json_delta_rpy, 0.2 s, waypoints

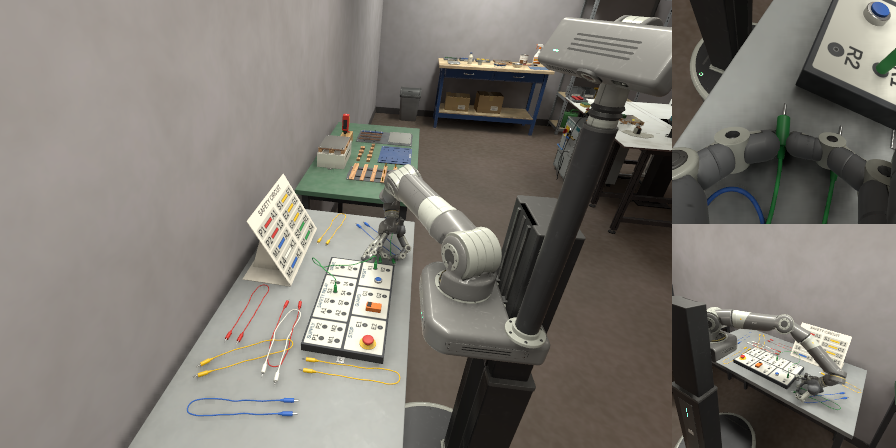R 226 -486 871, -10 71 -69, 95 28 15, 4, tips 0 -16 157, 30 109 169, 0 12 161, -30 117 163. Base. Camera 303 886 1844, 10 -85 -51, -99 -13 2

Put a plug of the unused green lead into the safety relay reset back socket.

{"arm": {"position": {"x": -0.5, "y": 0.7, "z": 14.8}, "rotation": {"roll": 0.0, "pitch": 0.2, "yaw": 0.1}, "grip": 0.00, "thumb": {"thumb_x": 0.0, "thumb_y": 22.2, "thumb_z": -15.5}, "index": {"index_x": 0.0, "index_y": -1.0, "index_z": 0.0}, "middle": {"middle_x": 0.0, "middle_y": -35.3, "middle_z": -29.7}, "ring": {"ring_x": 0.0, "ring_y": -8.0, "ring_z": 5.0}}}
